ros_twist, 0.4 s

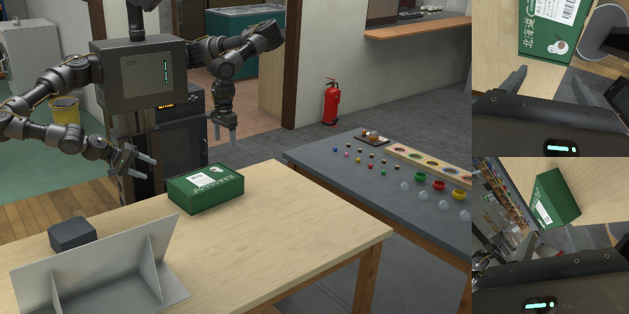R 425 -135 167, 18 82 -55, -26 -49 -83, 60. L 423 188 203, 3 0 -100, -99 -13 -3, 87. Base. Camera 1807 -600 916, -77 47 -44, 52 85 0

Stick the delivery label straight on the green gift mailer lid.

right_twist: {linear: {x: 0.000, y: 0.000, z: 0.000}, angular: {x: 0.00, y: 0.00, z: 0.00}}
right_gripper: {position: 0.060}
left_twist: {linear: {x: 0.000, y: 0.000, z: 0.000}, angular: {x: 0.00, y: 0.00, z: 0.00}}
left_gripper: {position: 0.087}
cmd_vel: {linear: {x: 0.000, y: 0.000}, angular: {z: 0.000}}
